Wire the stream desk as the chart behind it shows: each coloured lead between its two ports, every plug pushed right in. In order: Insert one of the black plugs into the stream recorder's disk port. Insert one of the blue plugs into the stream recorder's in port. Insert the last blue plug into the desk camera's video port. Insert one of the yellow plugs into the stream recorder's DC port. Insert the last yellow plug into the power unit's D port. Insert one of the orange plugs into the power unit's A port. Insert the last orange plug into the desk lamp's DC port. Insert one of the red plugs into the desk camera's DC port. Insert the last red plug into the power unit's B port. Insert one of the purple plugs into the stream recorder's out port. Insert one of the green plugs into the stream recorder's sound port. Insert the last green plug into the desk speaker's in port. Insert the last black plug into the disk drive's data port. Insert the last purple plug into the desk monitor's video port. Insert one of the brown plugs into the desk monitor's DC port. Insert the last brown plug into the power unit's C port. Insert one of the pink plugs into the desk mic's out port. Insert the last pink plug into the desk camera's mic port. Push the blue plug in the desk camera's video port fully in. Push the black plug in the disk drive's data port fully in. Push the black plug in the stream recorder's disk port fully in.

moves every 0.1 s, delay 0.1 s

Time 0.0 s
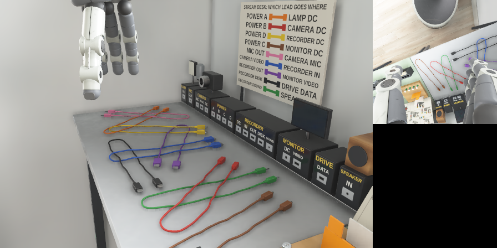C520 R466526386500600500501500600152t500408676i530590678m500590678r470590678e381407379

hold
Ri500503499r500503499
Ri500513494r500513494
Ri500520490r500520490
Ri500528482r500528482
Ri500522485r500522485
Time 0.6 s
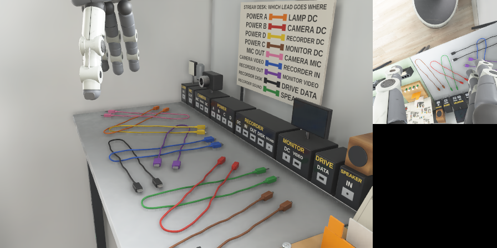C520 R466526386500600500501500600152t500408676i530609669m500590678r470609669e381407379

Ri500515489r500515489
Ri500508494r500508494
hold
hold
B500500503
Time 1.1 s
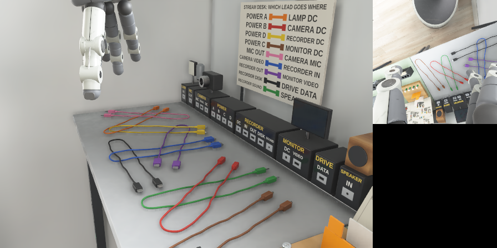C520 R466526386500600500501500600152t500407676i530624658m500590678r470624658e381407379

B500500512
B500500524
B500500536
R500500501 B500500547
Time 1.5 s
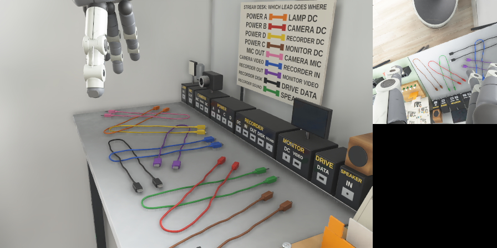C520 R466526392500600500496500600152t500407676i530624658m500590678r470624658e381407382

R500500501 B500500555
B500500562
R499500501 B500500569
B500500573
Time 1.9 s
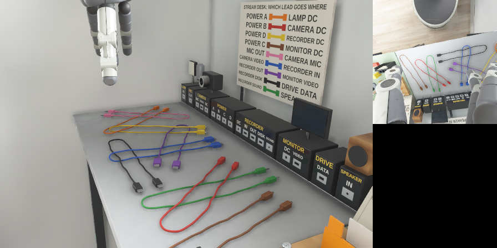C520 R462526415500600500478500598152t500407676i530624658m500590678r470624658e380407391

B500500575
B500500575
B500500573
B500500569
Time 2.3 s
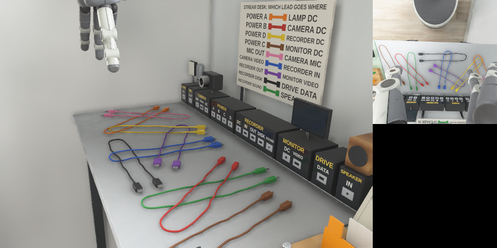C520 R450526444500600500456500590152t500407676i530624658m500590678r470624658e376407400

B500500564
B500500557
B500500548
B500500538
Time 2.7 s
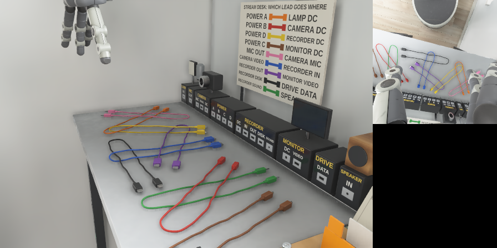C520 R436526464500600500440500580152t500407676i530624658m500590678r470624658e372407407

R501500499 B500500527
B500500516
R501500499 B502500505
B510500500
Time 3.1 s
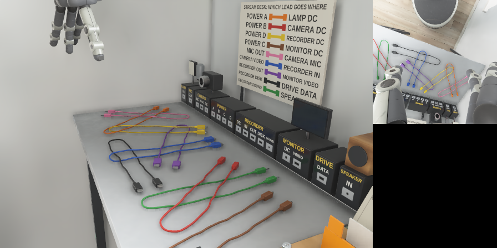C520 R430526471500600500434500575152t500407676i530624658m500590678r470624658e371407409

R501500500 B522500499
B534500499
B544500499
B552500500
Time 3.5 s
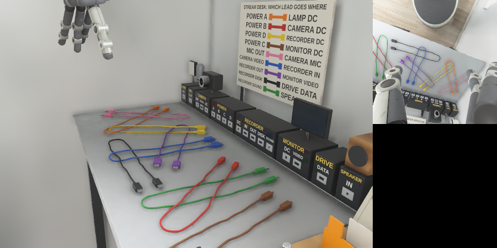C520 R439526478500600500434500575152t500407676i530624658m500590678r470624658e382407418

B558500500
B561500500
B561500500
B558500500
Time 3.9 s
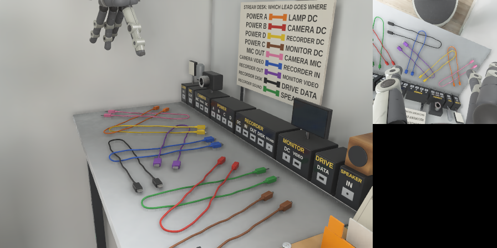C520 R459526495500600500434500575152t500407676i530624658m500590678r470624658e402407436

B553500500
B545500500
B534500500
B522500500
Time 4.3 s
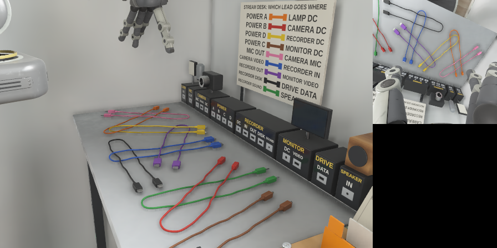C520 R476526510500600500434500575152t500407676i530624658m500590678r470624658e417407449

B511500500
hold
hold
hold
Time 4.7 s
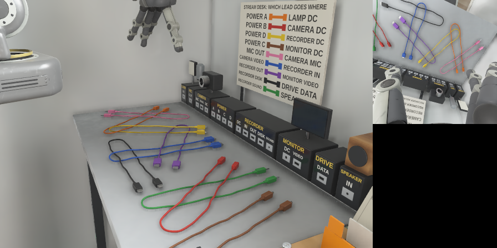C520 R478526513500600500434500575152t500407676i530624658m500590678r470624658e419407451

hold
R500502497500502500500t500502500m500498500
R500504493500504500500t500511500m500489500
R501508487501506500500t500512500m500488500
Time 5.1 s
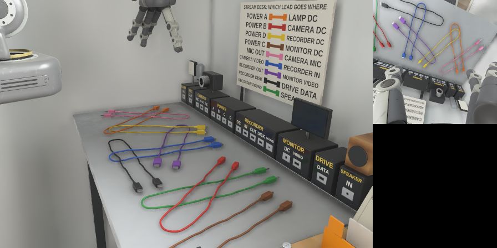C520 R478526512500600500435500576152t500408676i530624658m500590678r470624658e419407451

R501512482501509500500t500511499m500489499
R501513480500511499500t500508499m500490499
R500514479500511499500t500507500m500489500
R500516477501512499500t500507500m500488500
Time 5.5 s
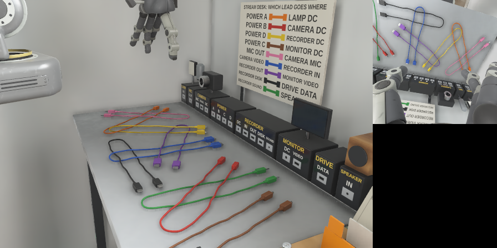C520 R479532504501600501448500585128t500422676i530624658m500573678r470624658e418406449

R501516476501513499500t500507500m500488500
R501517474501513499500t500507500m500488500
R501518473500514499500t500507500m500488500
R501519472500515499500t500508499m500488500
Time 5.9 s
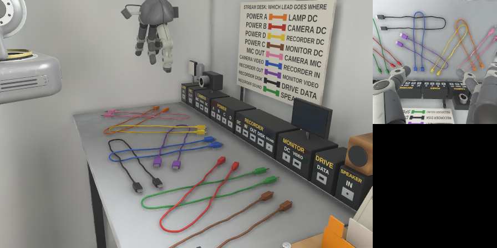C520 R479539493502600502466499594106t500430676i530624658m500559678r470624658e417406447

R502519471501515499500t500509499m500488498
R501520469501516499500t500509500m500488493
R501521467500517498500t500509500m500488488
R501523466500518498500t500510500m500487484
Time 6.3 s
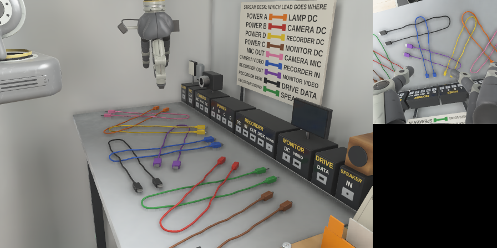C520 R480547481504600502487498599085t500437676i530624658m500546676r470624658e419406445

R502524465500519499500t500510500m500489488
R502525463500519499500t500510499m500489494
R501525463500519498500t500512492m500490498
R501525462499520498500t500512488m500495500
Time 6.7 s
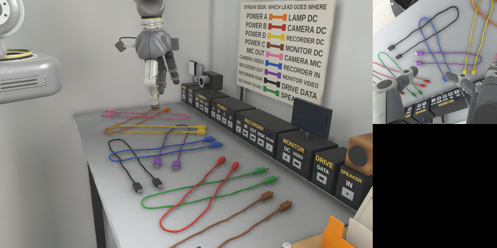C520 R481558465506600501517498599060t500448676i530624658m500531660r470624658e424408445

R501526461499521498500t500512484m500495500
R502527461499521498500t500512488
R502526460499521498500t500509493
R501526460499521498500t500507497
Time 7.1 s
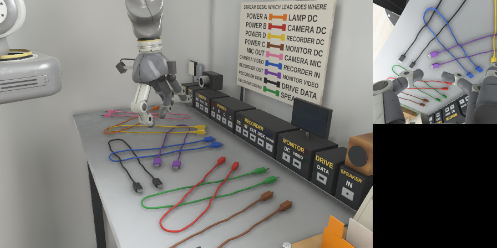C520 R481570448508600498548498588037t500464661i530624658m500524660r470624658e435411445

R501526461499521498500t500505500
R502526462499520498500t500505501
R502525465499518498500t500503500m500498499
R501520476499512498500t500504499i500499501m500495498r500499501
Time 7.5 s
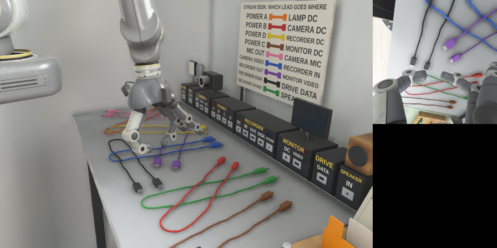C520 R482582430509599494573497568029t500471658i530624658m500523660r470624658e449418440

R500514488499506499500t500500499i500501499m500499499r500501499
R500507496t500503499i500499501m500496499r500499501
Rt500501500i500501498m500503501r500501498
hold
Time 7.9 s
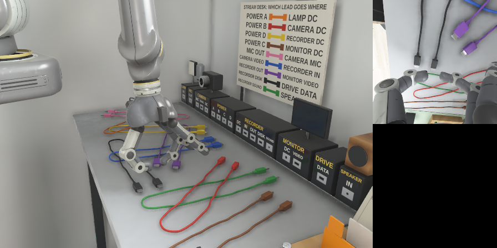C520 R482589423510599492581497558023t500474657i530623659m500520659r470623659e456424436

Rt500501501i500502498r500502498
R499500501i500505496r500505496
R497503505500501500500i500505496r500505496
R494507510500502500500
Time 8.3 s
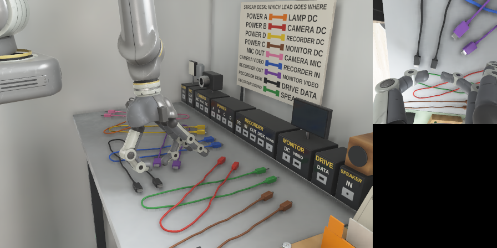C520 R482589423510599492581497558025t500475658i530623659m500523660r470623659e457424437

R491510516500503500500
R489513520500503500500
R489514519500503500500
R490514516500503500500
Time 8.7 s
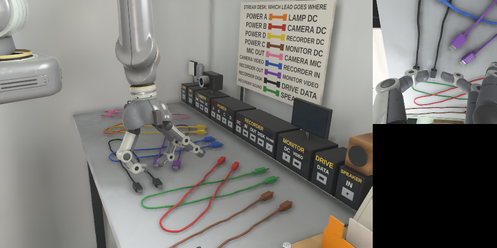C520 R479593429509599492583497555025t500475658i530624658m500523660r470624658e460427442

R495513510
R499512502
R503507495
R505502491
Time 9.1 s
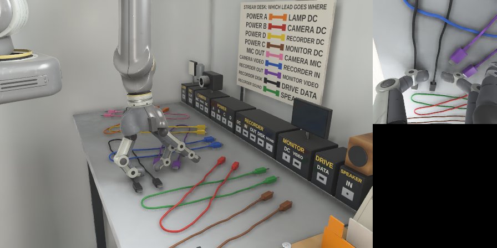C520 R476600433509599491585497553025t500475658i530623658m500523660r470623658e465432444

R506500490
R506500490
R506500491
R506500491
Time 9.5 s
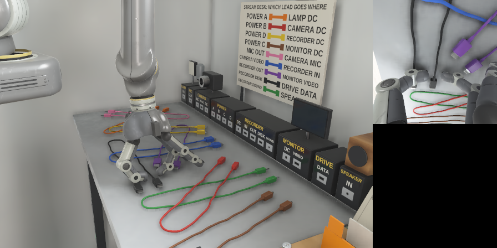C520 R479600430509599491585497553025t500475658i530623658m500523660r470623658e466433441

R506500491
R505500491
R503502494
R500504499
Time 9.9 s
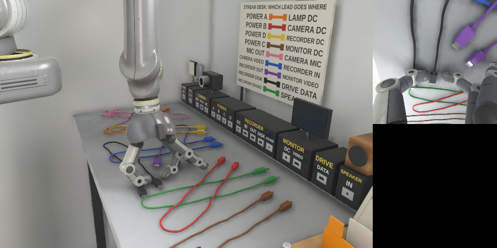C520 R481600425509599492585497553025t500475658i530623658m500523660r470623658e467433437

R500503501
hold
hold
Rt500503500m500496500
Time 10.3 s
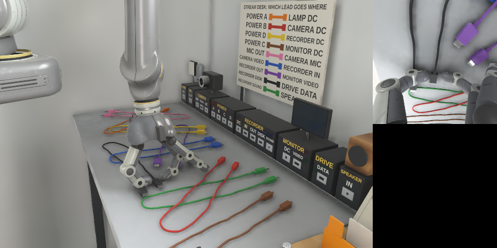C520 R481601425509599491585497553024t500475657i530623658m500523660r470623658e467434438

Rt500504500m500495500
hold
Rt500503501m500495500
Rt500503501m500495501
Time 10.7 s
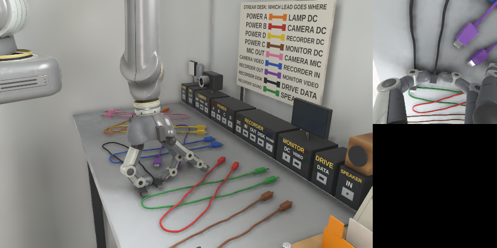C520 R481601425509599491585497553017t500478657i530623658m500518660r470623658e467434438

hold
Rt500501500i500501499m500497499r500501499
R500502500t500505498i500498502m500490495r500498502
Rt500509495i500494505m500484491r500494505
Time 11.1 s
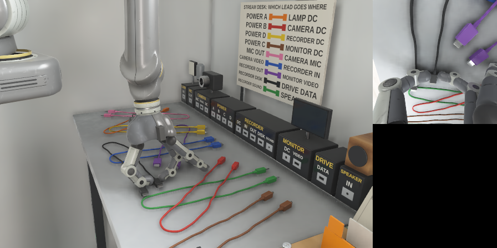C520 R481600425509599491585497553014t500479658i530623658m500516661r470623658e467434438

Rt500510495i500491507m500483490r500491507
Rt500510495i500490508r500490507
Ri500491507m500484491r500493505
Rt500510495i500491506r500497502
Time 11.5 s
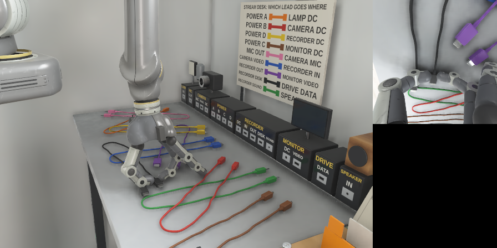C520 R482601426510599492585496553011t500480657i530618663m500514659r470612668e467434437

Ri500492506m500483491
hold
R499500499
R499498499
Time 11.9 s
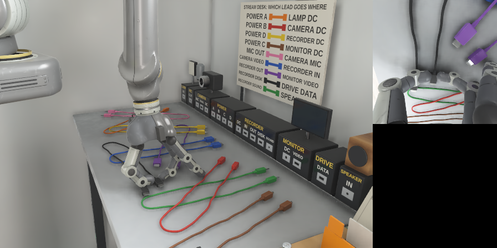C520 R482600426511599492585495553011t500480657i530616664m500514660r470607671e467433436

R498493500
R499488500
R500481501
R503477502499498500500
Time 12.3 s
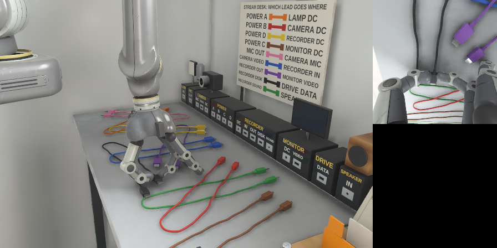C520 R481596425510599492585496553011t500480657i530609669m500514660r470605672e462428438

R513477508499490500500
R523479514499482501500
R532482520500475501500
R537485522500471500500
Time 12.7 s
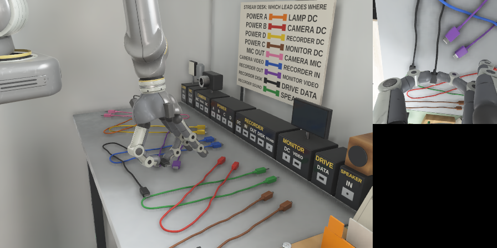C520 R487587429511599492576497565011t500480657i530609670m500514660r470605672e455423442

R539488524500469500500
R542489526500468500500
R544493527500467499500e511508495
R545499527500465499500e517513493
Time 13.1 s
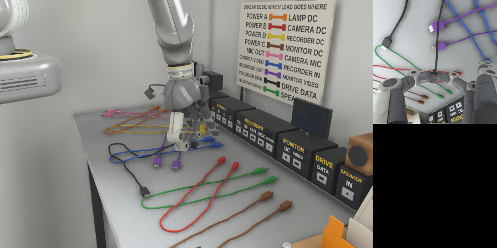C520 R504581440512599498537497593011t500480657i530609670m500514660r470605672e455423440

R544506528500466499500e523519490
R543511525500468499500e527524489
R539513523500471499500e526525490
R536512522500474499500e524525491
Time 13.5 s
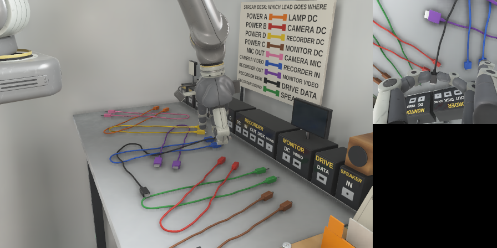C520 R526584453512599504479498598011t500480657i530609670m500514660r470605672e468434436

R532512520500479499500e521525493
R527513516500484499500
R522513512500490499500
R517512509500496499500
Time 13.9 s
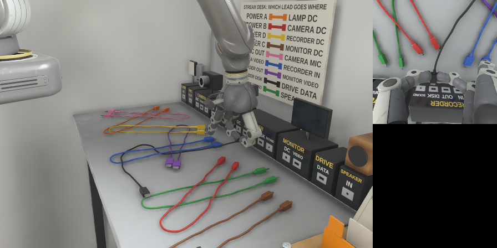C520 R539589461511599507453499588011t500480657i530609670m500514660r470605672e475442434

R511509506
R506506503
hold
R501500500501500499500
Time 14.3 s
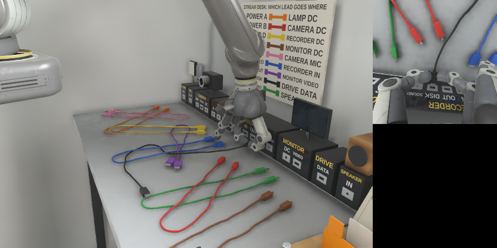C520 R544594464511599507449499586011t500480657i530609670m500514660r470605672e479448436

R500499500
hold
hold
R502500501
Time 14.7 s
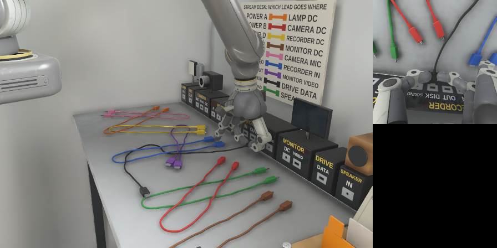C520 R544593464512599508449499586011t500480657i530609670m500514660r470605672e479448435

R504500502
R506500503
R506500504500499500500
R505500503
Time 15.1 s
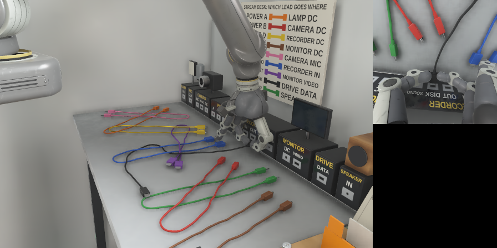C520 R546593465512599508449499586011t500480657i530609670m500514660r470605672e479449436

R505500502
R505500502
R505500502
R504500502
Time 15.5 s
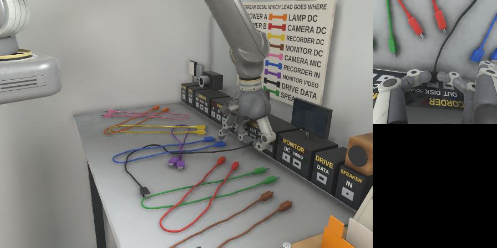C520 R548593466511599508449499586011t500480657i530609670m500514660r470605672e480450436

hold
hold
R505499502t500513494i500499501m500480488r500503498
R506499502500499500500m500479488
